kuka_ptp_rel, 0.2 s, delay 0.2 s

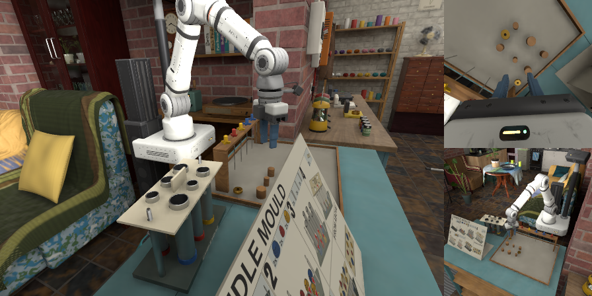R joints 25 25 99 0 56 -69, 542 -223 170, 0 -1 -100, 70 -71 1, 39. Torso joints 502. Base. Camera 667 -841 416, -38 84 -39, 92 40 -5

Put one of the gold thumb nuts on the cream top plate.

PTP_REL {A1 -3.29, A2 2.83, A3 0.60, A4 0.11, A5 -3.41, A6 8.20}
